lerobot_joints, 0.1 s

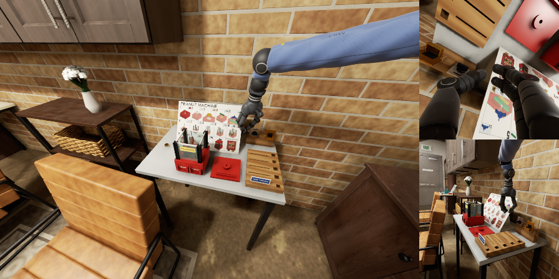R joints 121 31 -120 100 -66 17 48, 833 -166 153, 15 5 -99, -33 94 -1, 10, tips 0 -17 176, 15 16 179, -15 16 178. Torso joints 603. Base. Head 4 37. Camera 137 -7 586, 80 6 -60, 7 -100 -1
{"j1.pos": 121.2, "j2.pos": 30.7, "j3.pos": -120.4, "j4.pos": 99.7, "j5.pos": -66.4, "j6.pos": 16.7, "j7.pos": 48.1, "grip.pos": 7, "thumb_x.pos": 0.0, "thumb_y.pos": -17.2, "thumb_z.pos": 176.4, "index_x.pos": 15.2, "index_y.pos": 15.7, "index_z.pos": 178.6, "middle_x.pos": -15.2, "middle_y.pos": 15.6, "middle_z.pos": 178.4, "t1.pos": 603.1, "forward.pos": 0.0, "left.pos": 0.0, "turn_left.pos": 0.0, "pan.pos": 4.0, "tilt.pos": 37.1}

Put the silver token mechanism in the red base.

{"j1.pos": 120.4, "j2.pos": 31.8, "j3.pos": -121.7, "j4.pos": 97.7, "j5.pos": -66.6, "j6.pos": 14.0, "j7.pos": 52.2, "grip.pos": 7, "thumb_x.pos": 0.0, "thumb_y.pos": -17.2, "thumb_z.pos": 176.3, "index_x.pos": 15.2, "index_y.pos": 15.0, "index_z.pos": 178.6, "middle_x.pos": -15.2, "middle_y.pos": 14.9, "middle_z.pos": 178.4, "t1.pos": 604.0, "forward.pos": 0.1, "left.pos": 0.0, "turn_left.pos": 0.0, "pan.pos": 4.0, "tilt.pos": 37.1}
